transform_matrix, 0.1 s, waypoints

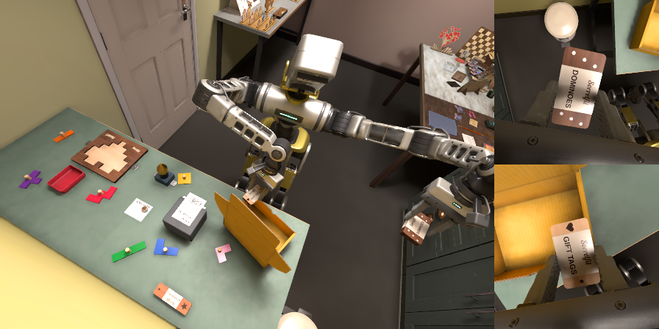R 433 -8 147, 29 -12 -95, -40 -92 0, 44. L 465 424 372, 19 -8 -98, -40 -92 0, 46. Base. Camera 851 22 875, -58 -12 -81, -36 93 12
right matrix: 0.872 -0.398 0.286 0.433 -0.379 -0.917 -0.121 -0.008 0.310 -0.003 -0.951 0.147; gripper: 0.044
left matrix: 0.898 -0.396 0.190 0.465 -0.387 -0.918 -0.084 0.424 0.208 0.002 -0.978 0.372; gripper: 0.046
base: 0.000 0.000 0.000

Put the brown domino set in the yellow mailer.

right matrix: 0.870 -0.404 0.283 0.464 -0.385 -0.915 -0.121 0.012 0.307 -0.003 -0.952 0.140; gripper: 0.039
left matrix: 0.898 -0.398 0.190 0.475 -0.388 -0.917 -0.087 0.403 0.209 0.004 -0.978 0.345; gripper: 0.041
base: 0.000 0.000 0.001
